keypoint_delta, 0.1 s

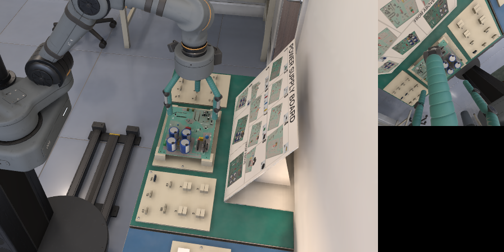R 16 818 835, 1 100 -1, -15 -1 -99, 128. Base. Camera 1775, 0 73 68, 100 0 0

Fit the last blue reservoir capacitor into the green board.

R504500502477500503521500500
